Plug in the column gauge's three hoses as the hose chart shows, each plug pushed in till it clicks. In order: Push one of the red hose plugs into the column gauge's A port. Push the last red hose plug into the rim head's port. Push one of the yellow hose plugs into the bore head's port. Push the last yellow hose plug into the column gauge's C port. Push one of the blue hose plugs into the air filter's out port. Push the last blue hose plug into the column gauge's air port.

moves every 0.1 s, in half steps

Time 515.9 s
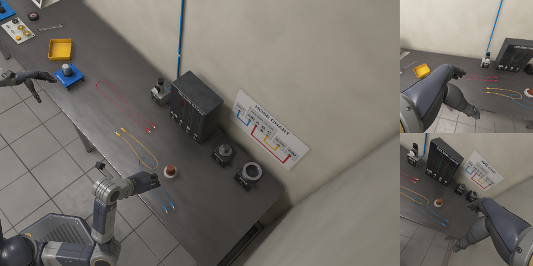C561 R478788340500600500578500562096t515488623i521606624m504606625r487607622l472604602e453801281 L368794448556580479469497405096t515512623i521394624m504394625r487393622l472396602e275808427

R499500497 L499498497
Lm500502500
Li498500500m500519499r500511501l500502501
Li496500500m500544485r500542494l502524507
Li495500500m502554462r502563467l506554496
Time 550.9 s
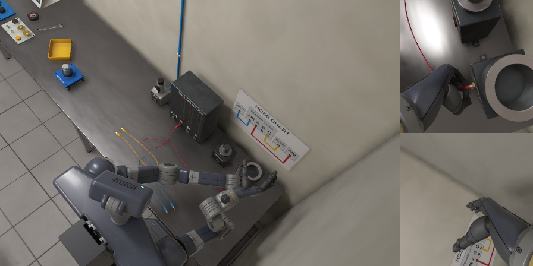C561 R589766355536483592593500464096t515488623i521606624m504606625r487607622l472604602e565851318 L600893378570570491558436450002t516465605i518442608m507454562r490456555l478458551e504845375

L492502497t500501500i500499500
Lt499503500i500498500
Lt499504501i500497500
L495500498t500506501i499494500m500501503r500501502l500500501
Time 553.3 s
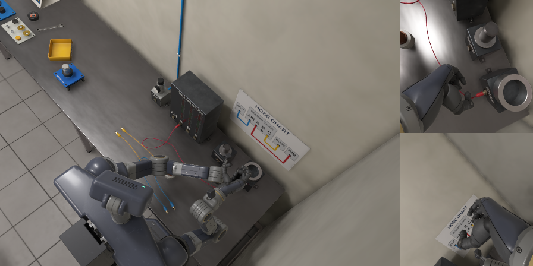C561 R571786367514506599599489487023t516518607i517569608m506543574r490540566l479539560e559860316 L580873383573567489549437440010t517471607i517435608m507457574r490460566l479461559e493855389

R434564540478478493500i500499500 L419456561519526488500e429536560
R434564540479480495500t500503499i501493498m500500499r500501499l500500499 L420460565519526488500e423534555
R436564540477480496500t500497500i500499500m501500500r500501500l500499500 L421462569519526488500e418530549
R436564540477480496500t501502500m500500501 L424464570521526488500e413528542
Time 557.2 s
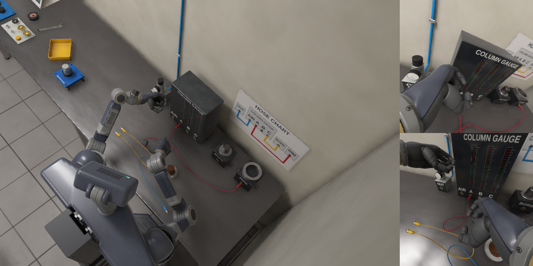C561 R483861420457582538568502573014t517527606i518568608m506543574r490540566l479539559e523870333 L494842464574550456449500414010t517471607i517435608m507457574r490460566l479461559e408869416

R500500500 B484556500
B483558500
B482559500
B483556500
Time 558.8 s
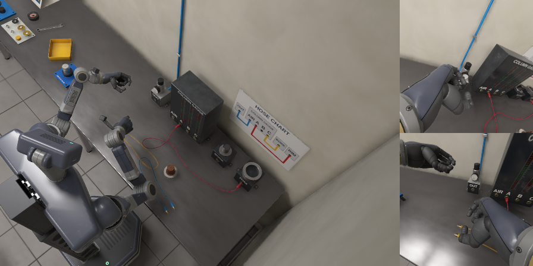C561 R437861447457582538568502573014t517527606i518568608m506543574r490540566l479539559e477870360 L447842491575550456449500414010t517471607i517435608m507457574r490460566l479461559e362869442

hold
hold
R502508495499500498500
R503522492
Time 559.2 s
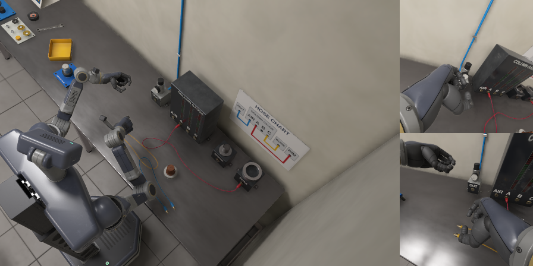C561 R437862447458583538568502573014t517527606i518568608m506543574r490540566l479539559e477870359 L447842491574550456449500414010t517471607i517435608m507457574r490460566l479461559e362869442

R506542489496498495500
R508562486493498494500
R505580490493500494500
R499590496495498493500 L499498498
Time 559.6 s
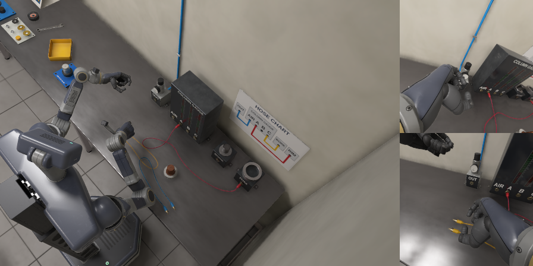C561 R439876445461586534568502574014t517527606i518568608m506543574r490540566l479539559e475875352 L447842491574550456449500414010t517471607i517435608m507457574r490460566l479461559e362869442

R494580502495498491500e493516477
R493560503493500492500
R493538505496500495500
R494524502499498496500
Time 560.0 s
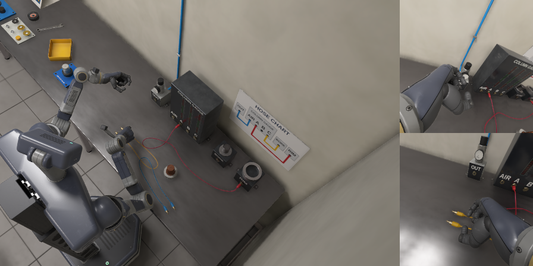C561 R437890446465589530567502574014t517527606i518568608m506543574r490540566l479539559e474878349 L447842491574550456449500414010t517471607i517435608m507457574r490460566l479461559e362869443

R497510499
hold
hold
R496504501
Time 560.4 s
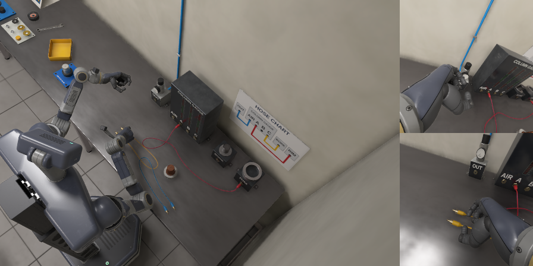C561 R437891447466589529566501575014t517527606i518568608m506543574r490540566l479539559e473878349 L447842491574550456449500414010t517471607i517435608m507457574r490460566l479461559e362869443

R491510505
R488518507500502500500
R486524509
R486528509
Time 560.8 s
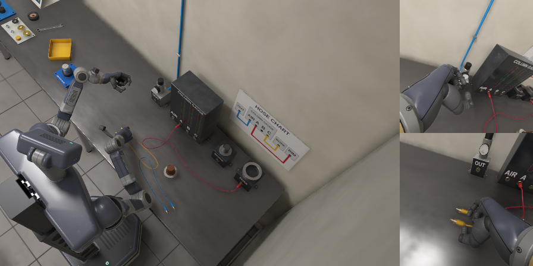C561 R434896449466589529567501574014t517527606i518568608m506543574r490540566l479539559e472878350 L447842491574550456449500414010t517471607i517435608m507457574r490460566l479461559e362869443

R486528508
R491526504
R494520502499500503500
R496514501
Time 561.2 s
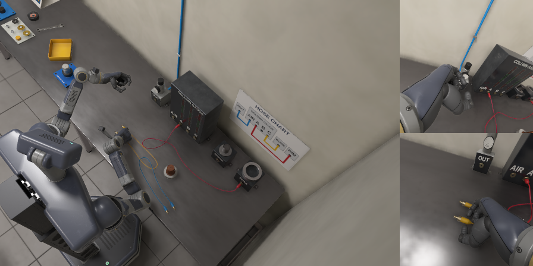C561 R433902450465589529567503574014t517527606i518568608m506543574r490540566l479539559e471878350 L447842491574550456449500414010t517471607i517435608m507457574r490460566l479461559e362869443

R498506501
hold
Ri499500500
hold
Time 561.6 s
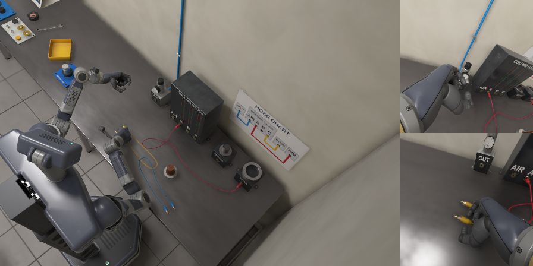C561 R432902451465589529567502574013t517527606i517567607m506543574r490540566l479539559e470878350 L447842491574550456449500414010t517471607i517435608m507457574r490460566l479461559e362869443

Ri499500501
hold
Ri499501501
Ri499501501
Rt500503500i500497501
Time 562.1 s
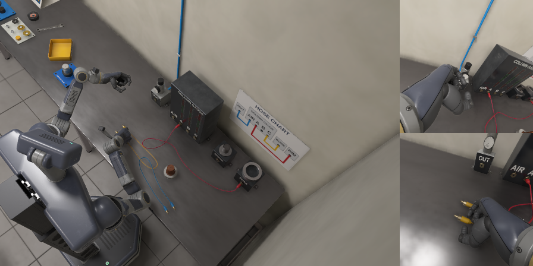C561 R432902451465589529567502574013t517527606i517567607m506543574r490540566l479539559e470878350 L447842491574550456449500414010t517471607i517435608m507457574r490460566l479461559e362869443

Rt500505501i500496501
R499502496t500504500i500495500
Rt500503500i501495500
Ri501495501
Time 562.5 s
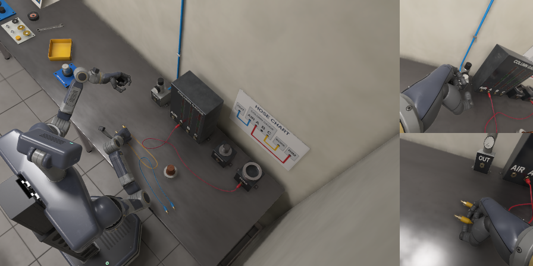C561 R432902451465589529567502574005t518532606i518561607m506543574r490540566l479539559e470878350 L447842491574550456449500414010t517471607i517435608m507457574r490460566l479461559e362869443

Rt500501500i500496501
Rt500502500i500495500
Rt500500499i500498499
Rt501504498i501495498m500500498r500500498l500500498
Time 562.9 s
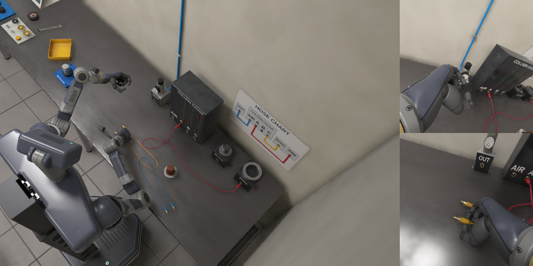C561 R432902451465589529567502574004t517532606i518558607m506543574r490540566l479539559e470878350 L447842491574550456449500414010t517471607i517435608m507457574r490460566l479461559e362869443

Rt501508496i502493496m500500497r500500497l501500497
Ri501493497m500500497
Rt501508497i501493497m500500497r500500497l501501497
R501496497t501512495i502489495m500500497r500500497
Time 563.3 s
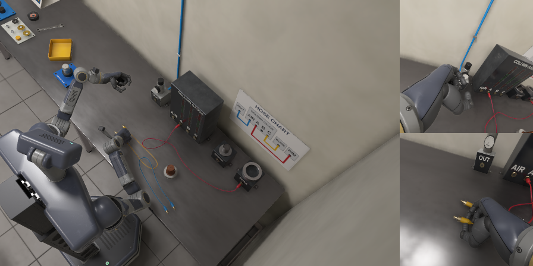C561 R432902451465589529567503574002t518534606i519557607m506543570r491540562l479540556e470878350 L447842491574550456449500414010t517471607i517435608m507457574r490460566l479461559e362869443

R503486497t502519489i504482489m500500497l500500498
R507468497500502500500t503522487i503480486m500500497r499500497l500500498
R519448495501506502500t503518490i502484490m500500497l500500498
R538436488500514506500t502513493i502488493m500500497r500501497l500501498e517488506
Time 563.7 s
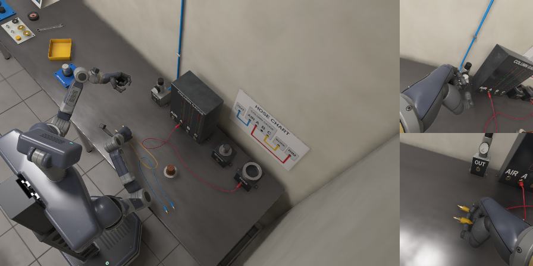C561 R435894450465589530570504572001t517534606i519557607m507544566r490540559l479540553e471877351 L447842491575550456449500414010t517471607i517435608m507457574r490460566l479461559e362869443

R561436481500522511500t502511495i502490495m500500497r500501497l500501498e521492498
R578444474499528515500t502512494i502489494m500500497e518498491
R588456473499532515500t502514492i502487492m500501498r500501499l500501499
R592466471499532515500t502517490i503484490
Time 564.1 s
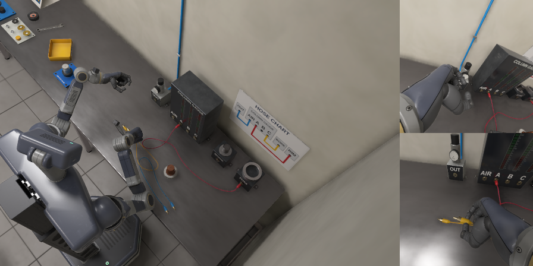C561 R453882445463585538583512555001t517534606i520557608m507544563r490541557l478541551e475877349 L447842491574550456449500414010t517471607i517435608m507457574r490460566l479461559e362869443

R596474470499532515500t503519489i504483489r500502499
R596480470499532515500t503516491i502485491m500501499l500501499
R596484472499532515500t502511494i501489494r499501499
R598488471499532515500i502490494
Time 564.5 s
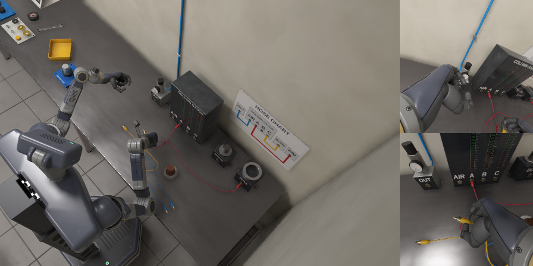C561 R475878440463580547592523533002t517534606i518557608m507545562r490543556l478542550e477878345 L447842491574550456449500414010t517471607i517435608m507457574r490460566l479461559e362869443

R599494468499534515500e518498485
R597496467499532515500
R597498467497532514500
R596500465497532514500
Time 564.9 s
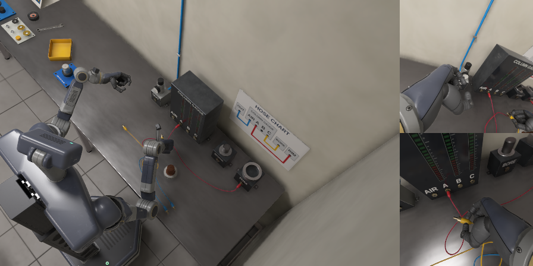C561 R496878433466577554593534509002t517534606i518557608m507545562r490543556l478542550e481878341 L447842491574550456449500414010t517471607i517435608m507457574r490460566l479461559e362869443

R596502465499532515500
R595506464499532515500
R595508462499532515500
R593510458499532513500e522490491
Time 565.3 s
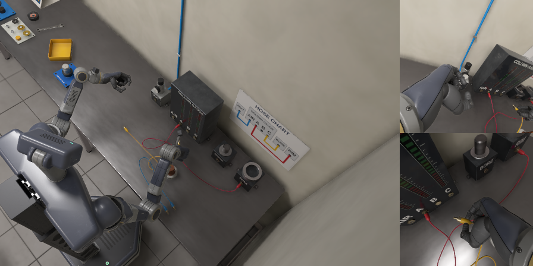C561 R518879426471573562588545486002t517534606i518557608m507545562r490543556l478542550e484877340 L447842491574550456449500414010t517471607i517435608m507457574r490460566l479461559e362869443

R590512455499534513500
R587516452499532515500
R583520447499532515500
R580522441498532516500
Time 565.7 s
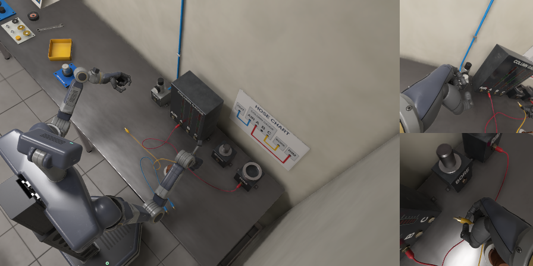C561 R537883415479571567576555465002t517534606i518557608m507545562r490543556l478542550e487876338 L447842491574550456449500414010t517471607i517435608m507457574r490460566l479461559e362869442

R577526438498532516500
R571530445499532513500
R565532458499532513500
R555528477499530513500i502489494m500500501l500500501
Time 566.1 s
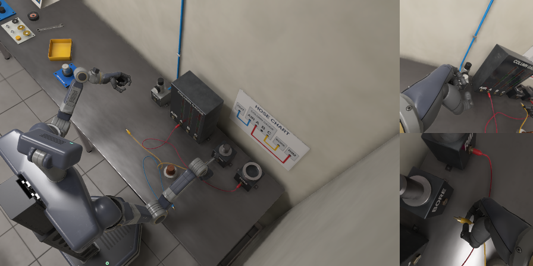C561 R553890405487570570558563448002t517534606i518557608m507545562r490543556l478542550e490874336 L447842491574550456449500414010t517471607i517435608m507457574r490460566l479461559e362869442

R544522498499522509500t502512494e524478508
R532514511500512504500i502488493
R521506509t503513493
R509500507t502511494i500489494
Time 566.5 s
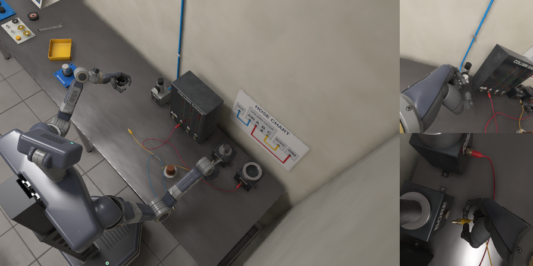C561 R560893407490570571552564444001t516534606i527555607m506545563r489543556l477542551e495870338 L447842491574550456449500414010t517471607i517435608m507457574r490460566l479461559e362869442

R503498503
Rt504511494
hold
hold
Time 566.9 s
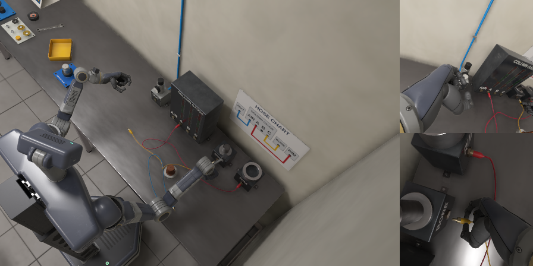C561 R560893407491570571552564444002t517534607i523556608m506545563r489543556l477542551e495869339 L447842491574550456449500414010t517471607i517435608m507457574r490460566l479461559e362869442

hold
R497500499495510504500
R498502501488518509500
R499502503485522512500
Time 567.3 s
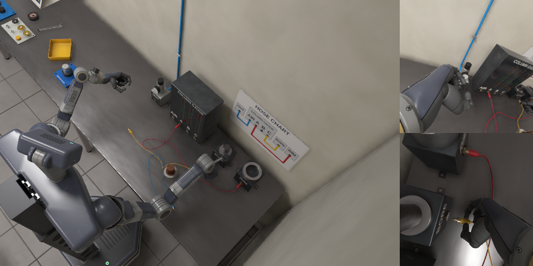C561 R560894407494573568544563436002t517534607i523556608m506545563r489543556l477542551e496868341 L447842491574550456449500414010t517471607i517435608m507457574r490460566l479461559e362869442

R499500503487520511500
R499500498491512505500t504511494
hold
hold
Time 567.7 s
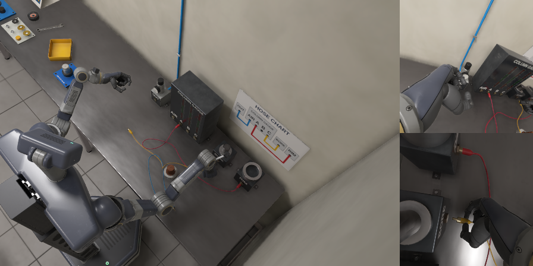C561 R560894407496577564536561429002t518534607i523556608m506545563r489543556l477542551e498865344 L447842491574550456449500414010t517471607i517435608m507457574r490460566l479461559e362869442

R503496501501498497500
R508496505500496494500
R509498507
R509500507
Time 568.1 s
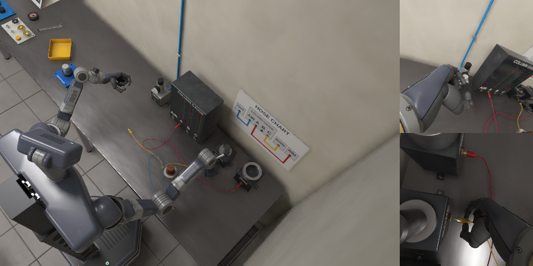C561 R562894409497577564539560430002t518534607i523556608m506545563r489543556l477542551e498864345 L447842491574550456449500414010t517471607i517435608m507457574r490460566l479461559e362869442

R509498507t504512494i498489493
R510496505
R510494503
R511496502t505514492
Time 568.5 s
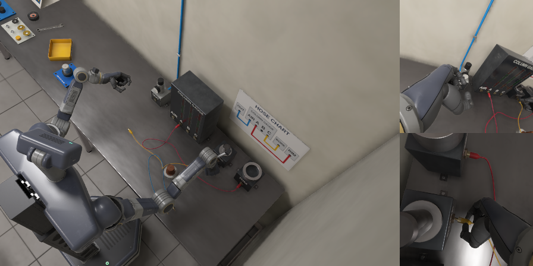C561 R563893410496577564539560430002t517534607i519557608m506545563r489543556l477542551e499862346 L447842491575550456449500414010t517471607i517435608m507457574r490460566l479461559e362869442

Rt505517490i503487492
Rt505519488i503485490
Rt506521487i504483489
Rt506523485i505481487
Rt506524484i505480486
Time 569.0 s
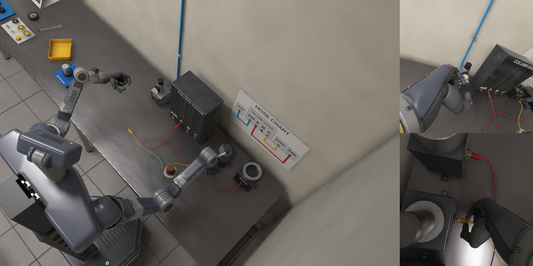C561 R564893411496577564539560430002t517534607i519556608m506545563r489543556l477542551e500861347 L447842491575550456449500414010t517471607i517435608m507457574r490460566l479461559e362869442

R506500493
R508500493
R509500496
R511500500
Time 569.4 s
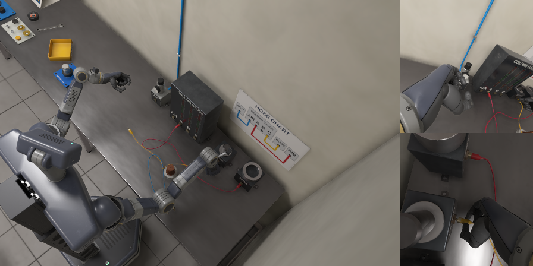C561 R564893411496577564540560430002t517534607i519556608m506545563r489543556l477542551e500861347 L447842491575550456449500414010t517471607i517435608m507457574r490460566l479461559e362869442

R514498503
R517498506
R518498508
R514498508
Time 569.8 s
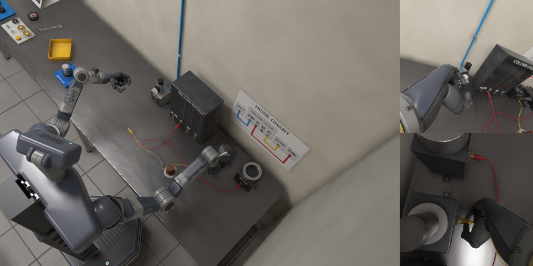C561 R566893412496577563539560430002t515534606i518557608m506545563r489543556l477542551e501859348 L447842491575550456449500414010t517471607i517435608m507457574r490460566l479461559e362869442

R511496506
Rt506523485i505479485
hold
hold
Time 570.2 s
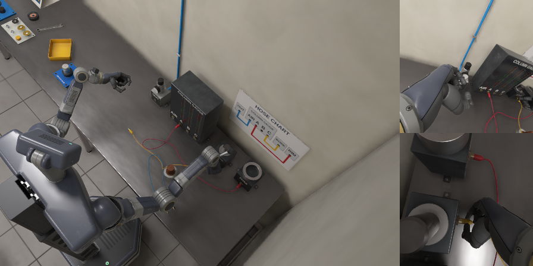C561 R566893412496577563539560430001t514535606i518557608m506545563r489543556l477542551e501858348 L447842491575550456449500414010t517471607i517435608m507457574r490460566l479461559e362869442

R504496499t505517490i504483489
R498496494t502506497i501494497
Rt500499500i500501500
Rt501498500i500502500
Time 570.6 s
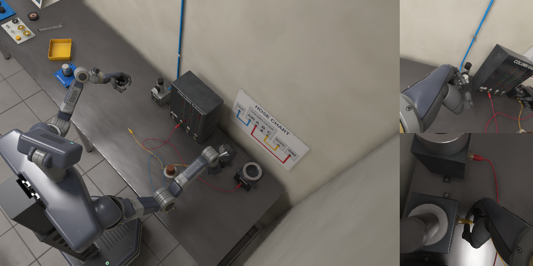C561 R566893412497577564539560430002t513534606i518558608m506545563r489543556l477542551e501860348 L447842491574550456449500414010t517471607i517435608m507457574r490460566l479461559e362869442

Rt501496500i500503500
Rt500496500i499503500
Rt501495500i499507499m500499505r500498504l501498503
Rt502498500i499505499m500498507r500499504l501497504
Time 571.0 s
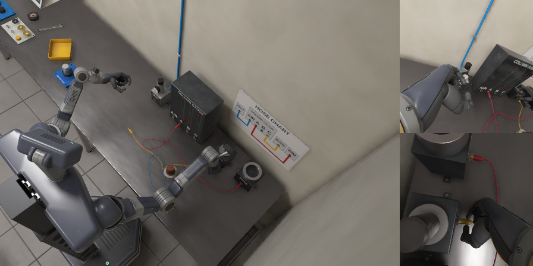C561 R566893412497577564539560430010t514529606i518563608m506545564r489542557l478542552e501859348 L447842491574550456449500414010t517471607i517435608m507457574r490460566l479461559e362869442

Rt503500500m500498508r500498506l501499503
Rm500500506r500500504l501498503
R497494497t501498500i500502500r500500504l501498503
R497486497m500500502l501499503
